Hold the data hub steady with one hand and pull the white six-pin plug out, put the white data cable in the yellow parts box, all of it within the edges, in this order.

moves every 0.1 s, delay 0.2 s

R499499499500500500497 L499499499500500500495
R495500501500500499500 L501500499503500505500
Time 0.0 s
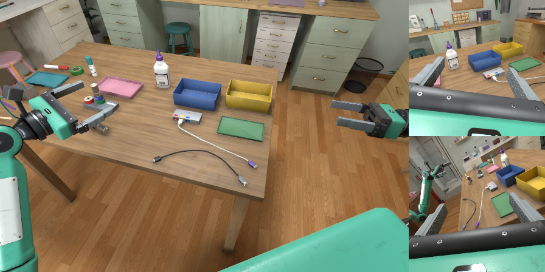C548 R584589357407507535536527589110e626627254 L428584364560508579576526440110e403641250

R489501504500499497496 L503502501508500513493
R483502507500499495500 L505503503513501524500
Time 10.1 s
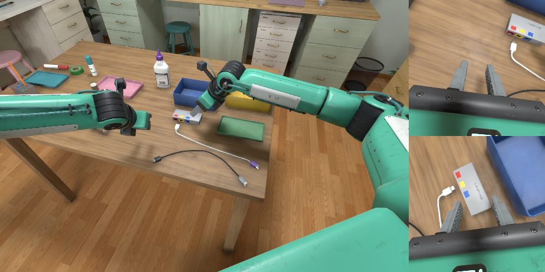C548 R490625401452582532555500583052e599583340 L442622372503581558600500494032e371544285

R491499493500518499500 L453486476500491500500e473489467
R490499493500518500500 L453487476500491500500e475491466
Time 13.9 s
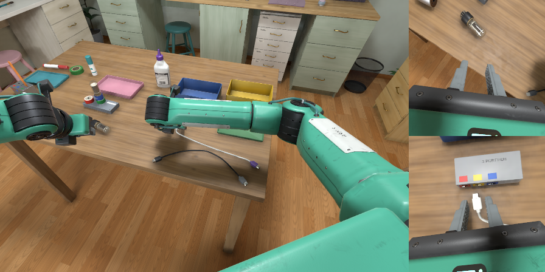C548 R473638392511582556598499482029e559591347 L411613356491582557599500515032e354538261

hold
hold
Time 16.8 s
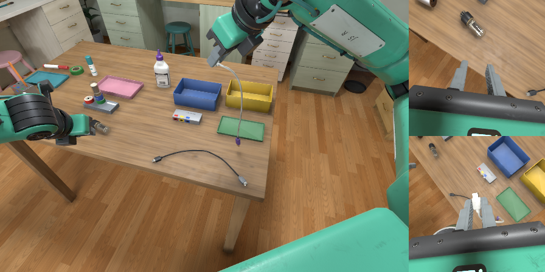C548 R506554365459582540568498574015e609555340 L410613357491582557599500515032e353538262

R507489547501490500500e495498504
R505492550501491499500
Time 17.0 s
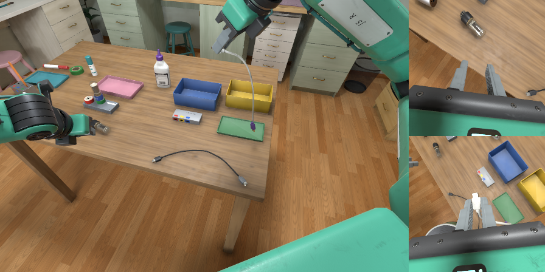C548 R508550373456582536561498580015e609555340 L410613357491582557599500515032e353538262

R504492551501491500500
R504493551501491500500
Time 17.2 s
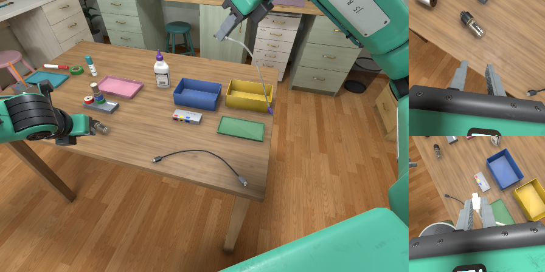C548 R509548383453582533554497584015e607555341 L410613356491582557599500515032e353538262

R504493551501492500500
R504494550501492500500
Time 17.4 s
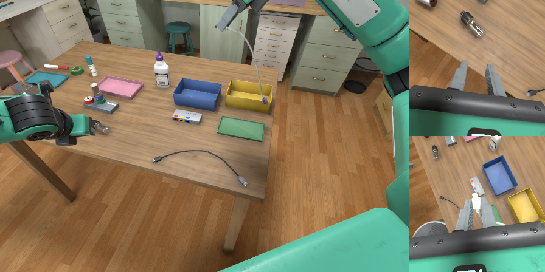C548 R510547395451582529548497588015e604554343 L411613356491582557599500515032e354538262

R504495545501493499500
R503495539501494499500
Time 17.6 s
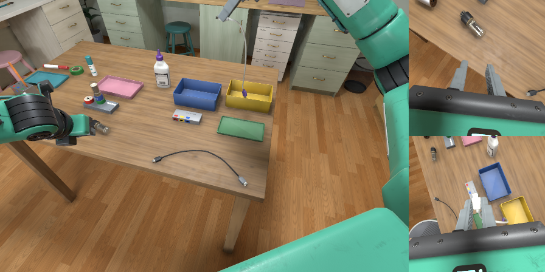C548 R511546406449582526542497591015e598553345 L411613356491582556599500515032e353538261

R502495532501495500500
R502496525501496500500
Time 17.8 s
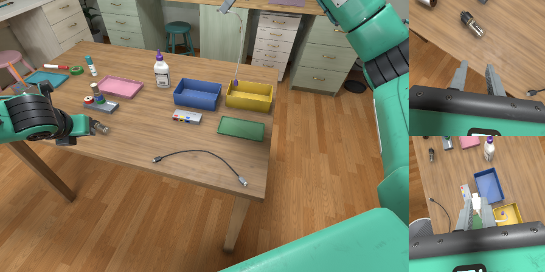C548 R512545416448582523537497593015e593551347 L411613356491582556599500515032e353538261

R501496518501497499500
R501497512501498499500
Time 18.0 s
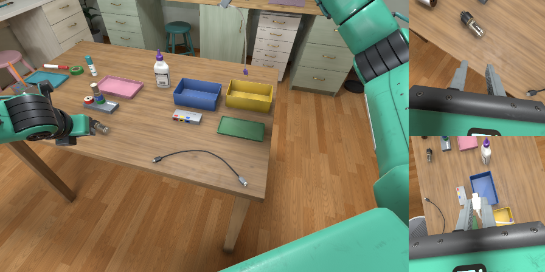C548 R513544423447582521533497594015e588549349 L411613356491582557599500515032e354538261

R500498506
R500498501
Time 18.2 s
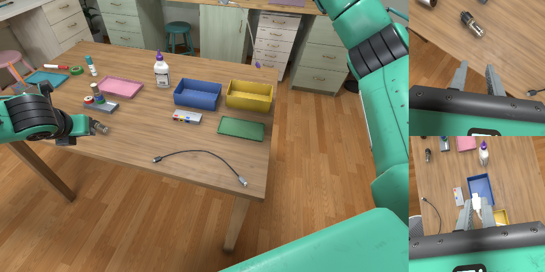C548 R513543426447582520531497595015e586547350 L411613356491582557599500515032e353538261

hold
hold
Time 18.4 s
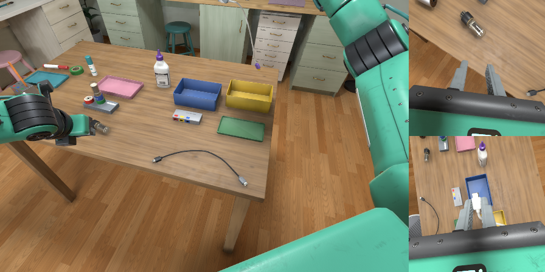C548 R513543428447582520531496595015e585547350 L411613356491582557599500515032e354538261

hold
hold
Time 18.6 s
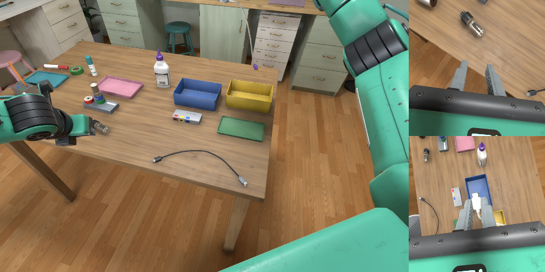C548 R513543428447582521531496595015e585547350 L411613356491582557599500515032e353538261

R499499498
hold
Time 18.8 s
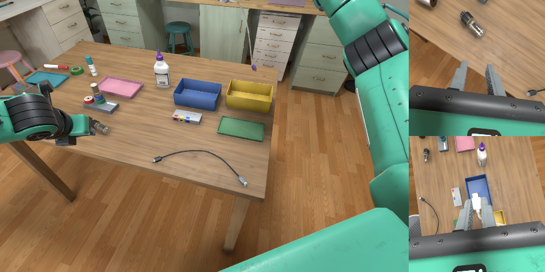C548 R513543428447582521531496595015e585547350 L411613356491582557599500515032e354538261

R499499498
hold
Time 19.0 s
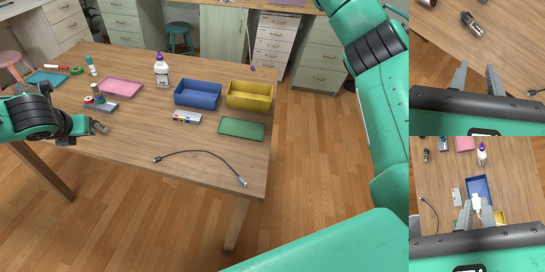C548 R513543428447582521531496595015e585547350 L411613356491582557599500515032e354538261

hold
L499499499
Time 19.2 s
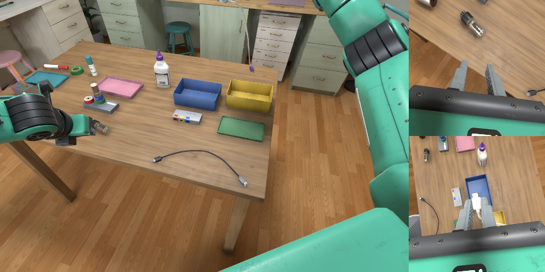C548 R513543427447582521531496595015e585547350 L411613356491582557599500515032e354538261

hold
hold
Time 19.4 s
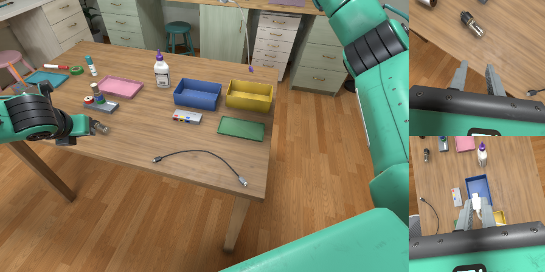C548 R513543427447582521531496595015e585547350 L411613356491582557599500515032e353538261

hold
hold
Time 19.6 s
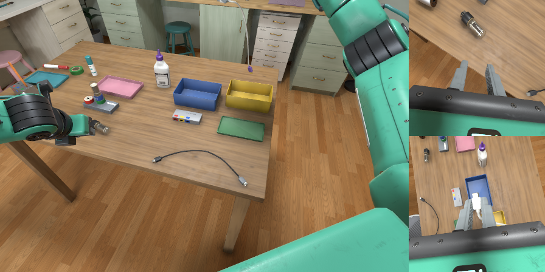C548 R513543427447582521531496595015e585547350 L410613356491582556599500515032e353538261

hold
hold
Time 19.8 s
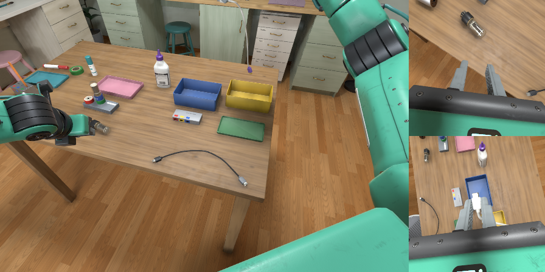C548 R513543427447582521531496595015e585547350 L410613356491582557599500515032e353538261

hold
hold
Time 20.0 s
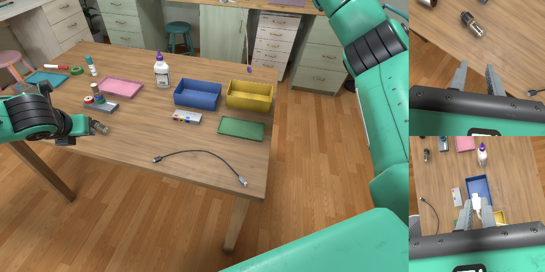C548 R513543427447582521531496595015e585547350 L410613356491582557599500515032e353538261

hold
hold
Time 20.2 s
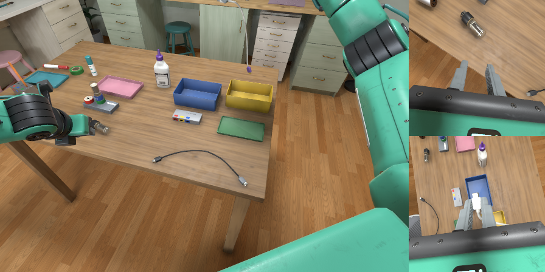C548 R513543427447582521531496595015e585547350 L410613356491582557599500515032e353538261

hold
hold
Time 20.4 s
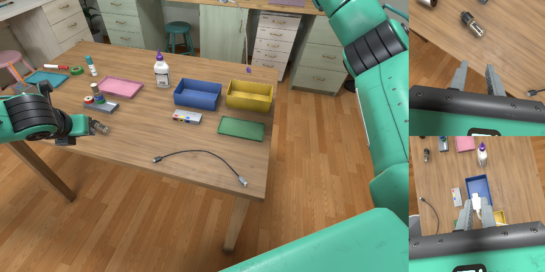C548 R513543427447582521531496595015e585547350 L410613356491582557599500515032e353538261

hold
hold
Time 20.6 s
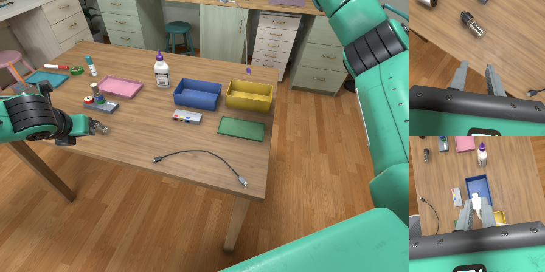C548 R513543427447582521531496595015e585547350 L410613356491582557599500515032e353538261

hold
hold
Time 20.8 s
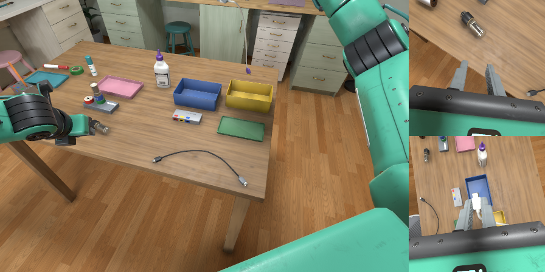C548 R513543427447582521531496595015e585547350 L410613356491582557599500515032e353538261

hold
hold
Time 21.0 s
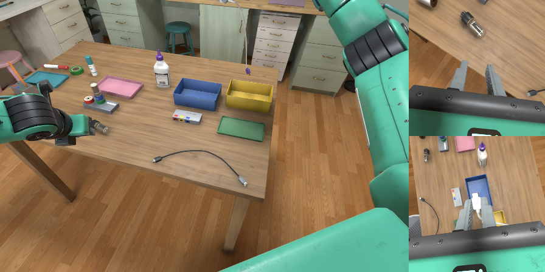C548 R513543427447582521531496595015e585547350 L410613356491582557599500515032e353538261

hold
hold
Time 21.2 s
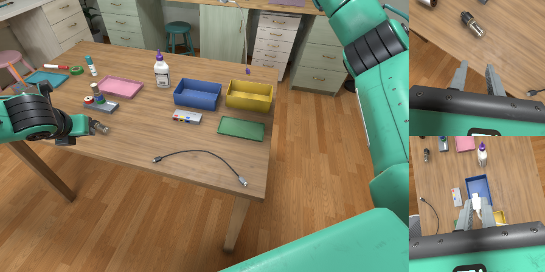C548 R513543427447582521531496595015e585547350 L410613356491582557599500515032e353538261

hold
hold
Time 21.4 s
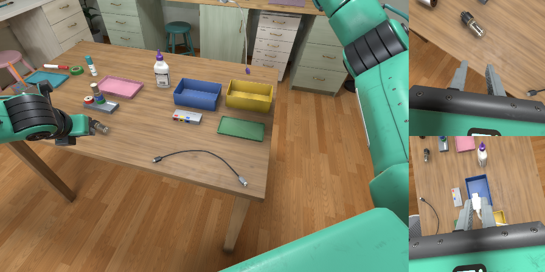C548 R513543427447582521531496595015e585547350 L410613356491582557599500515032e353538261

hold
hold
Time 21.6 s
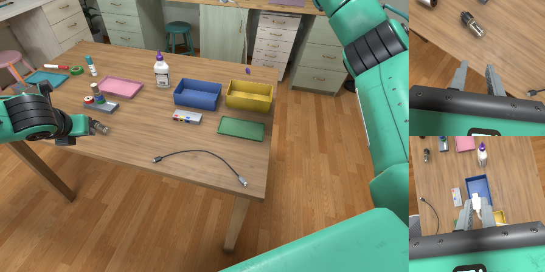C548 R513543427447582521531496595015e585547350 L410613356491582557599500515032e353538261

hold
hold
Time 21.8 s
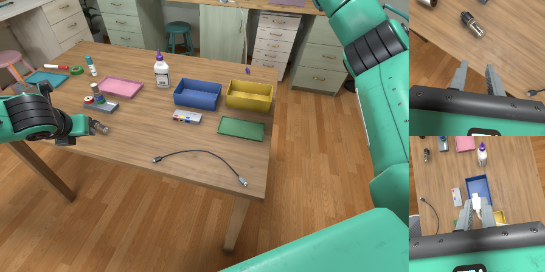C548 R513543427447582521531496595015e585547350 L410613356491582557599500515032e353538261

hold
hold
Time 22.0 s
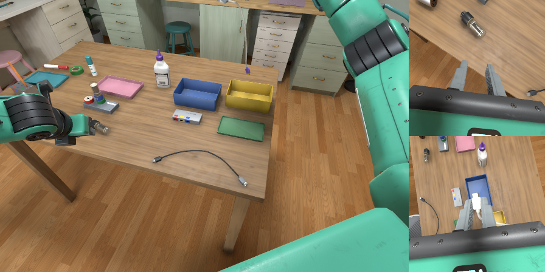C548 R513543427447582521531496595015e585547350 L410613356491582557599500515032e353538261

hold
hold
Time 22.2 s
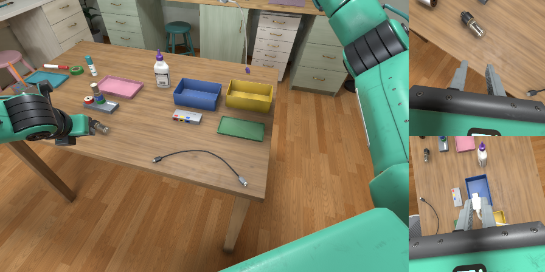C548 R513543427447582521531496595015e585547350 L410613356491582557599500515032e353538261

hold
hold
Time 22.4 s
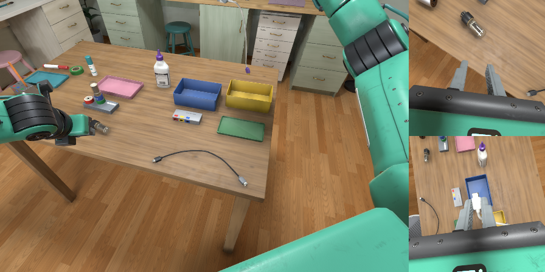C548 R513543427447582521531496595015e585547350 L410613356491582557599500515032e353538261

hold
hold
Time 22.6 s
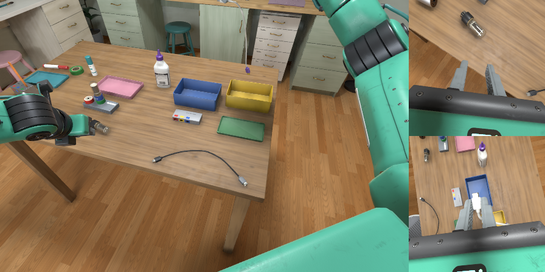C548 R513543427447582521531496595015e585547350 L410613356491582557599500515032e353538261

hold
hold
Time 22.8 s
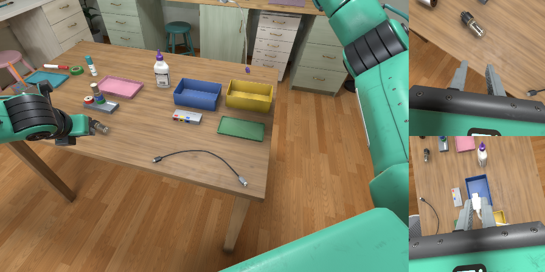C548 R513543427447582521531496595015e585547350 L410613356491582557599500515032e353538261

hold
hold
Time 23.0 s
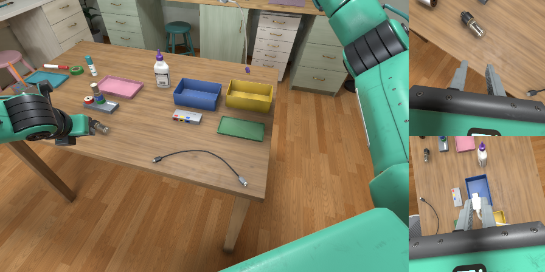C548 R513543427447582521531496595015e585547350 L410613356491582557599500515032e353538261

hold
hold
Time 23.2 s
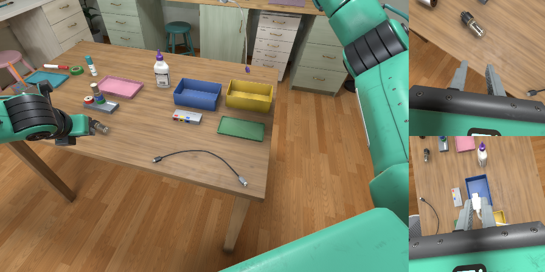C548 R513543427447582521531496595015e585547350 L410613356491582557599500515032e353538261

hold
hold
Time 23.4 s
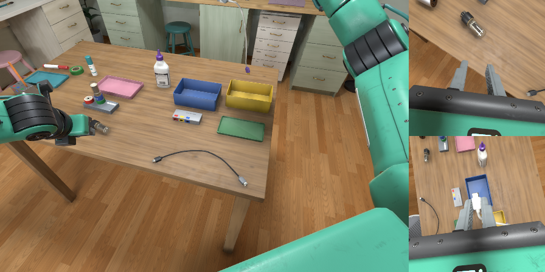C548 R513543427447582521531496595015e585547350 L410613356491582557599500515032e353538261

hold
hold
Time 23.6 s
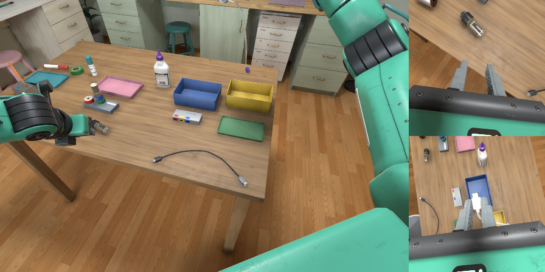C548 R513543427447582521531496595015e585547350 L410613356491582557599500515032e353538261

hold
hold
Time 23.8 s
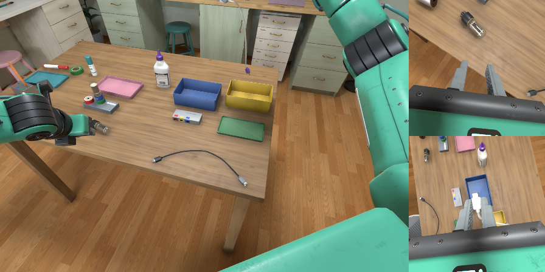C548 R513543427447582521531496595015e585547350 L410613356491582557599500515032e353538261

hold
hold
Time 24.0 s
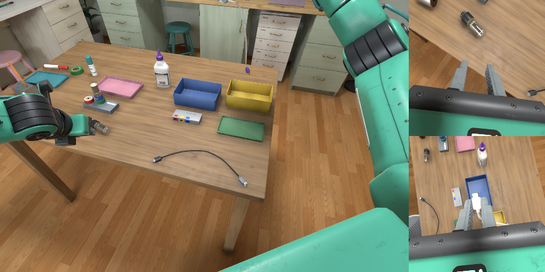C548 R513543427447582521531496595015e585547350 L410613356491582557599500515032e353538261

hold
hold
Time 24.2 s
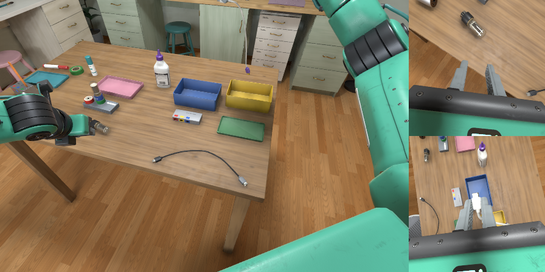C548 R513543427447582521531496595015e585547350 L410613356491582557599500515032e353538261

hold
hold
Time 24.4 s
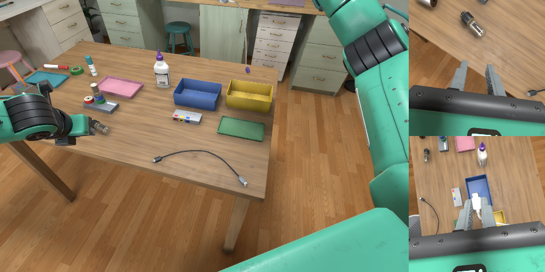C548 R513543427447582521531496595015e585547350 L410613356491582557599500515032e353538261

hold
hold
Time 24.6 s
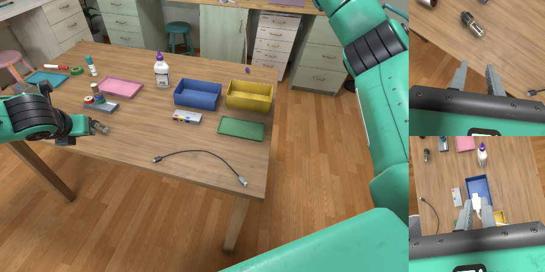C548 R513543427447582521531496595015e585547350 L410613356491582557599500515032e353538261

hold
hold
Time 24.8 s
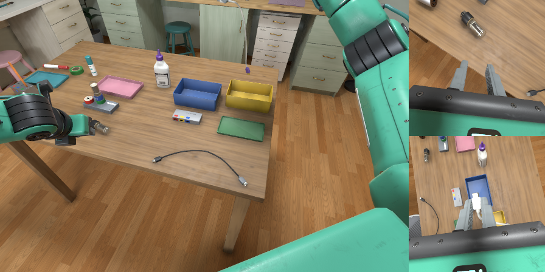C548 R513543427447582521531496595015e585547350 L410613356491582557599500515032e353538261

R497499496
R495499494
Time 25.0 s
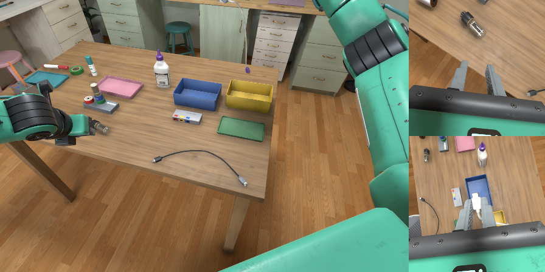C548 R513543427447582521531496595015e585547350 L410613356491582557599500515032e353538261

R493499494
R493498494
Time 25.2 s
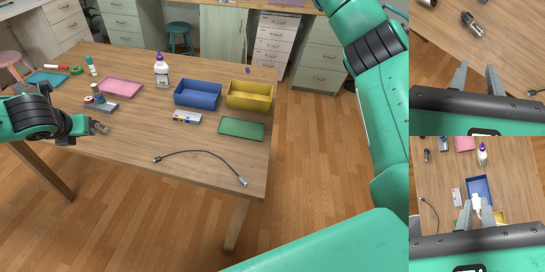C548 R512543427447582521531496595015e585547350 L410613356491582557599500515032e353538261

R493499494500499500500
R493499494
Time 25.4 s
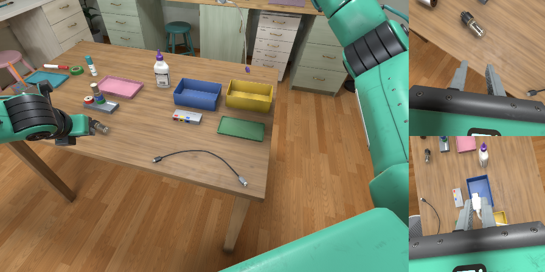C548 R510543426447582521531496595015e585548350 L410613356491582557599500515032e353538261

R493499493
R494499494
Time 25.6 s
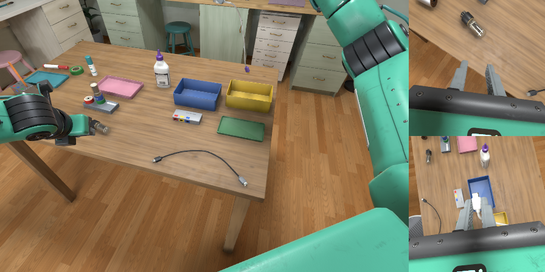C548 R509543425447582520530496595015e585548350 L410613356491582557599500515032e353538261

R496504496
R498510498
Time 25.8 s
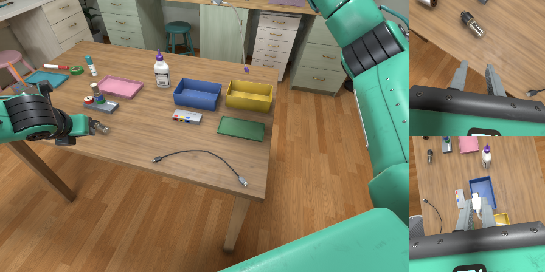C548 R507543424447582520530496595015e584548350 L410613356491582557599500515032e353538261

R499517499
R497523501
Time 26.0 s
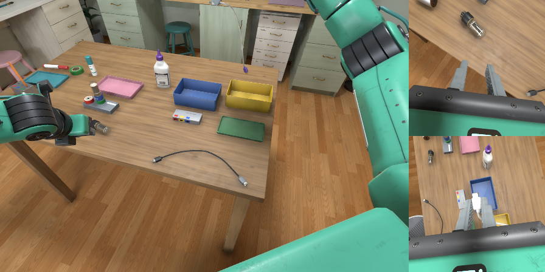C548 R506545423447582520530496595015e585549350 L410613356491582557599500515032e353538261

R494528505
R491531510500501500500
